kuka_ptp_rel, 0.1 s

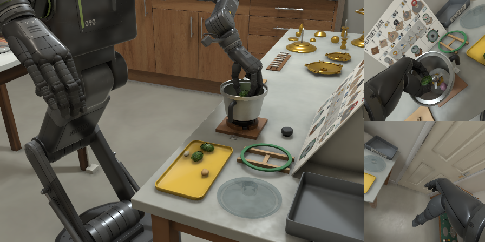R joints 51 76 -25 117 -107 86 -148, 424 -379 320, 0 0 -100, 100 0 0, 96, tips 15 -12 123, 21 106 124, 4 106 125, -13 107 122, -28 104 102. L joints 63 67 -83 129 34 -70 75, 405 256 112, 0 0 -100, -100 -8 0, 23, tips 14 -25 124, 24 -64 125, 7 -63 126, -10 -43 56, -22 -41 51. Torso joints 339. Base. Camera 991 -700 584, -59 67 -46, 76 65 -3

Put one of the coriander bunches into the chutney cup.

L: PTP_REL {A1 0.05, A2 -0.29, A3 0.03, A4 -0.16, A5 0.03, A6 -0.15, A7 0.02}
L: GRIP(8.2)
